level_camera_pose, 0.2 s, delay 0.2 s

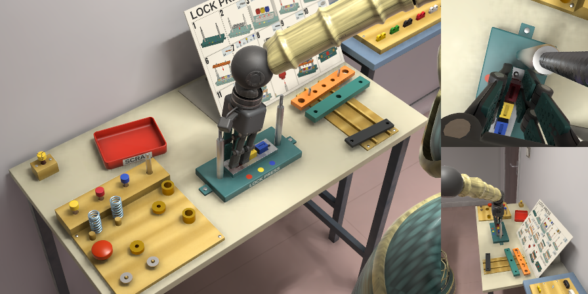R 35 1053 1020, -13 99 -9, -60 -1 80, 17. Base. Camera 1117, 0 71 70, 100 0 0
R509763505487599491440499580017 B500500500

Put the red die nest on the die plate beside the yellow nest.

R509765505487599491439499580010
